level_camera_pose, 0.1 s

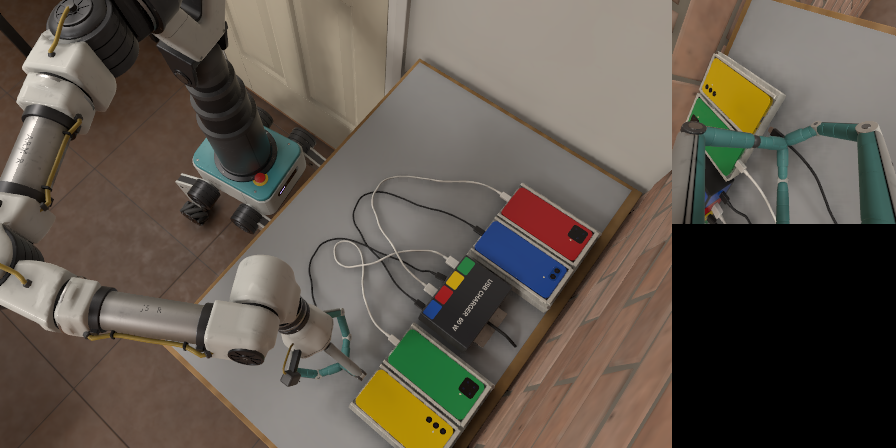R -35 938 88, 38 88 -29, -69 48 55, 0, tips 0 -2 164, 8 2 166, -8 2 167. Camera 955, -6 93 36, 100 6 0
R491734272538588471431548555000t500500500i500500500m500500500

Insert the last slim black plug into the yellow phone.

R491735272538588471431548554000t500504497i490497494m510496494
